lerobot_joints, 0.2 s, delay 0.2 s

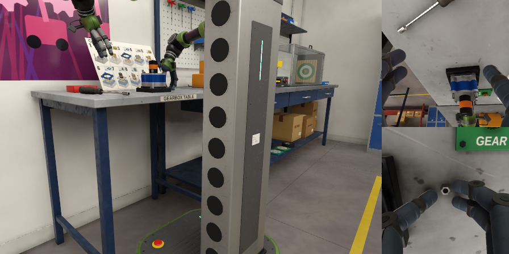R joints 2 -3 82 34 -83 74, 439 -190 869, 8 -10 -99, 11 -99 11, 17, tips 0 -18 145, 12 17 146, -12 15 146. L joints 14 -16 114 36 -72 156, 400 188 1012, -10 -36 -93, 97 -26 0, 96, tips 0 57 146, 12 -56 146, -12 -56 146. Torso joints 834. Base. Camera -528 671 918, 67 -72 -20, -73 -68 1
{"right_j1.pos": 2.5, "right_j2.pos": -3.1, "right_j3.pos": 82.3, "right_j4.pos": 34.0, "right_j5.pos": -82.6, "right_j6.pos": 74.1, "right_grip.pos": 14, "right_thumb_x.pos": 0.0, "right_thumb_y.pos": -18.4, "right_thumb_z.pos": 144.8, "right_index_x.pos": 11.5, "right_index_y.pos": 17.2, "right_index_z.pos": 146.5, "right_middle_x.pos": -11.5, "right_middle_y.pos": 14.9, "right_middle_z.pos": 145.9, "left_j1.pos": 13.6, "left_j2.pos": -15.6, "left_j3.pos": 114.4, "left_j4.pos": 36.1, "left_j5.pos": -71.6, "left_j6.pos": 156.4, "left_grip.pos": 76, "left_thumb_x.pos": 0.0, "left_thumb_y.pos": 57.0, "left_thumb_z.pos": 145.6, "left_index_x.pos": 11.5, "left_index_y.pos": -55.7, "left_index_z.pos": 146.4, "left_middle_x.pos": -11.5, "left_middle_y.pos": -55.7, "left_middle_z.pos": 146.4, "t1.pos": 833.6, "forward.pos": 0.0, "left.pos": 0.0, "turn_left.pos": 0.0}

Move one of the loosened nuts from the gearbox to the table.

{"right_j1.pos": 2.5, "right_j2.pos": -3.9, "right_j3.pos": 86.4, "right_j4.pos": 33.7, "right_j5.pos": -85.2, "right_j6.pos": 76.0, "right_grip.pos": 19, "right_thumb_x.pos": 0.0, "right_thumb_y.pos": -22.7, "right_thumb_z.pos": 145.5, "right_index_x.pos": 11.5, "right_index_y.pos": 17.9, "right_index_z.pos": 146.4, "right_middle_x.pos": -11.5, "right_middle_y.pos": 16.3, "right_middle_z.pos": 146.2, "left_j1.pos": 13.6, "left_j2.pos": -15.6, "left_j3.pos": 114.5, "left_j4.pos": 36.1, "left_j5.pos": -71.6, "left_j6.pos": 156.4, "left_grip.pos": 76, "left_thumb_x.pos": 0.0, "left_thumb_y.pos": 57.2, "left_thumb_z.pos": 145.5, "left_index_x.pos": 11.5, "left_index_y.pos": -55.5, "left_index_z.pos": 146.3, "left_middle_x.pos": -11.5, "left_middle_y.pos": -55.5, "left_middle_z.pos": 146.3, "t1.pos": 833.6, "forward.pos": 0.0, "left.pos": 0.1, "turn_left.pos": 0.0}
